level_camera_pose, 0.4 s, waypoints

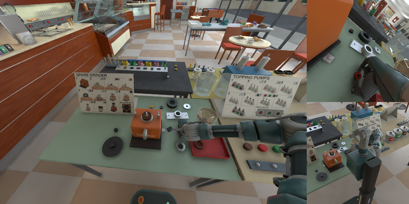R 174 638 336, -1 100 -1, 9 1 100, 13, tips 17 27 106, 18 67 108, 6 45 63, -10 43 56, -22 42 51. Base. Head 6 46. Camera 636, 0 72 69, 100 0 0
R543660334499600499509501600013t500500500i500500500m500500500r500500500l500500500 B500500500 E500500

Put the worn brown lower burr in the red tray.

R543653334499600499509501600022t499493501i499506500m500499510r500498508l500498505
